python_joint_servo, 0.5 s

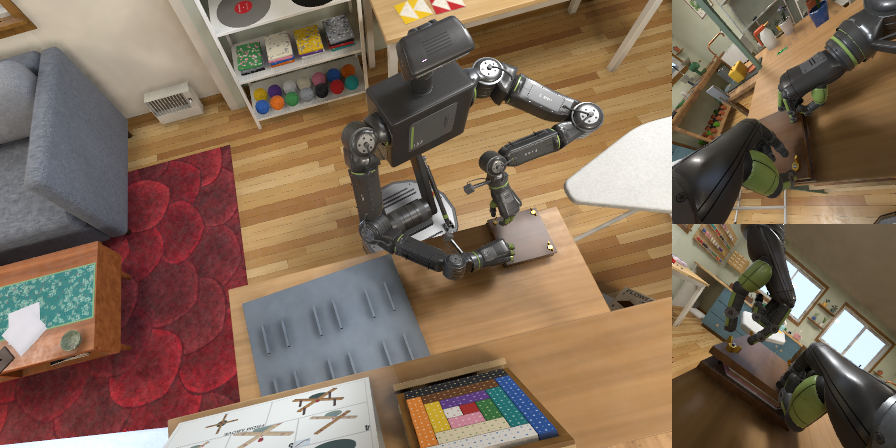R joints 33 13 -35 81 92 -58 -65, 483 66 900, 6 60 -79, 9 79 61, 0, tips 21 44 80, 17 51 125, 6 44 74, -10 40 67, -22 38 60. L joints 79 38 -97 134 37 -95 103, 387 99 931, 1 -1 -100, -99 -10 -1, 11, tips 15 -28 124, 15 -65 125, 7 -44 74, -10 -40 66, -21 -39 60. Torso joints 444. Base. Camera 728 -483 2226, -42 6 -91, 44 89 -14
right.servo_j([0.578, 0.232, -0.619, 1.412, 1.604, -1.010, -1.132])
right.gripper.move(0.000)
right.move_thumb(0.021, 0.044, 0.080)
right.move_index(0.017, 0.051, 0.125)
right.move_middle(0.006, 0.044, 0.074)
right.move_ring(-0.010, 0.040, 0.067)
right.move_little(-0.022, 0.038, 0.060)
left.servo_j([1.377, 0.659, -1.695, 2.344, 0.650, -1.653, 1.803])
left.gripper.move(0.011)
left.move_thumb(0.015, -0.028, 0.124)
left.move_index(0.015, -0.065, 0.125)
left.move_middle(0.007, -0.044, 0.074)
left.move_ring(-0.010, -0.040, 0.066)
left.move_little(-0.021, -0.039, 0.060)
torso.move(0.444)
base.move(0.000, 0.000, 0.000)

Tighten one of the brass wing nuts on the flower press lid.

right.servo_j([0.576, 0.228, -0.623, 1.399, 1.599, -1.009, -1.140])
right.move_index(0.016, 0.053, 0.125)
right.move_ring(-0.010, 0.040, 0.066)
left.servo_j([1.359, 0.656, -1.715, 2.333, 0.622, -1.642, 1.802])
left.gripper.move(0.013)
left.move_index(0.015, -0.066, 0.125)
left.move_middle(0.006, -0.044, 0.074)
left.move_ring(-0.010, -0.041, 0.066)
